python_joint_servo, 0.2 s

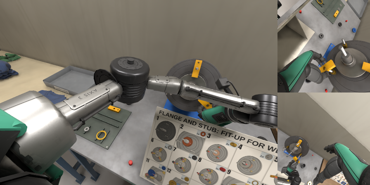R joints 125 35 -72 81 -95 106 -136, 474 -151 594, 0 0 -100, 100 0 0, 96, tips 15 -12 123, 21 106 124, 4 106 125, -13 107 122, -28 104 102. L joints 86 -4 -97 77 52 -100 -119, 524 -72 195, 91 3 -41, 36 -54 76, 20, tips 16 -31 123, 24 -67 125, 6 -66 125, -10 -43 55, -22 -42 51. Torso joints 364. Base. Head 26 39. Camera 89 37 565, 68 33 -65, 43 -90 -1
right.servo_j([2.190, 0.615, -1.255, 1.410, -1.661, 1.846, -2.366])
right.gripper.move(0.096)
right.move_thumb(0.015, -0.012, 0.123)
right.move_index(0.021, 0.106, 0.124)
right.move_middle(0.004, 0.106, 0.125)
right.move_ring(-0.013, 0.107, 0.122)
right.move_little(-0.028, 0.104, 0.102)
left.servo_j([1.506, -0.073, -1.689, 1.345, 0.908, -1.740, -2.080])
left.gripper.move(0.020)
left.move_thumb(0.016, -0.031, 0.123)
left.move_index(0.024, -0.067, 0.125)
left.move_middle(0.006, -0.066, 0.125)
left.move_ring(-0.010, -0.043, 0.055)
left.move_little(-0.022, -0.042, 0.051)
torso.move(0.364)
base.move(0.000, 0.000, 0.000)
head.move(0.447, 0.684)

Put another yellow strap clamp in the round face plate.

left.servo_j([1.503, -0.083, -1.681, 1.312, 0.917, -1.736, -2.091])
left.gripper.move(0.005)
left.move_thumb(0.019, -0.059, 0.111)
left.move_index(0.021, -0.051, 0.120)
left.move_middle(0.005, -0.051, 0.118)
left.move_ring(-0.010, -0.042, 0.056)
left.move_little(-0.022, -0.042, 0.050)
